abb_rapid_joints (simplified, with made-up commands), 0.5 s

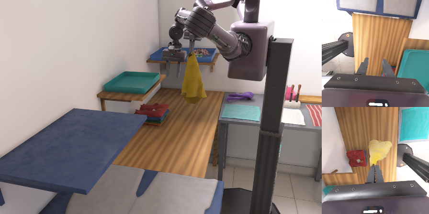R joints 146 42 -126 115 -74 32 56, 447 -196 1267, 10 1 -99, -98 -18 -10, 2. L joints 158 62 -133 133 -84 29 73, 362 267 1242, 8 1 -100, 98 18 8, 40. Torso joints 881. Base. Camera -209 1468 1624, 44 -81 -39, -89 -46 -3
T_ROB_R: MoveAbsJ [146.0,41.9,-126.4,115.2,-74.5,32.4,56.0], v10, fine, tool0;
T_ROB_R: g_MoveTo 1.8;
T_ROB_L: MoveAbsJ [157.7,61.7,-133.3,133.4,-83.9,28.5,72.7], v10, fine, tool0;
T_ROB_L: g_MoveTo 40.0;
Set_torso [881.0];
Set_base [0.0,0.0,0.0];

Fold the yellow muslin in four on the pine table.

T_ROB_R: g_MoveTo 0.0;
T_ROB_L: MoveAbsJ [157.7,61.7,-133.3,133.4,-84.0,28.6,72.6], v10, fine, tool0;
Set_base [-0.1,0.0,0.0];
